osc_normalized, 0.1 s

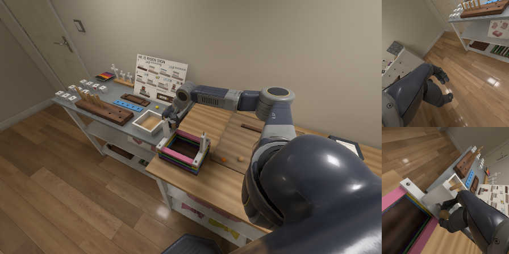R 576 -264 124, -6 -18 -98, 80 58 -15, 22, tips 14 29 124, 24 64 125, 7 67 126, -9 40 61, -21 40 55. L 385 410 251, 0 0 -100, -99 -17 0, 32, tips 15 -23 124, 23 -70 125, 7 -70 125, -10 -40 66, -22 -39 59. Base. Head -34 46. Camera 99 -45 651, 57 -39 -72, -56 -83 0

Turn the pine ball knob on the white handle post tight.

[0.002, -0.002, -0.001, -0.013, -0.003, -0.290, 0.88, 0.000, 0.000, 0.000, 0.000, 0.000, 0.000, -0.003, -0.009, -0.005, 0.000, 0.000, -0.006, -0.003, -0.001, -0.010, 0.000, 0.000, 0.000, 0.000, 0.000, 0.000, 0.33, 0.000, 0.000, 0.000, 0.000, 0.000, 0.000, 0.000, 0.000, 0.000, 0.000, 0.000, 0.000, 0.000, 0.000, 0.000, 0.000, 0.000, 0.000, 0.000, 0.000]
